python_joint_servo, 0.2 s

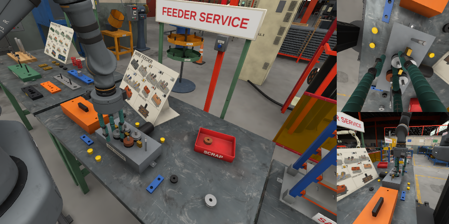R joints -80 76 40 127 -3 14 23, 385 178 907, 1 0 -100, 39 92 0, 45. Torso joints 847. Base. Camera 178 -286 1385, 60 53 -60, 70 -71 7
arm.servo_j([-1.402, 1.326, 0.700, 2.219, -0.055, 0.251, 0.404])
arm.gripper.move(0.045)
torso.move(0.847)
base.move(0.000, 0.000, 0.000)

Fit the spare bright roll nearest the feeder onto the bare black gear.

arm.servo_j([-1.405, 1.330, 0.705, 2.220, -0.054, 0.241, 0.407])
arm.gripper.move(0.036)
torso.move(0.846)
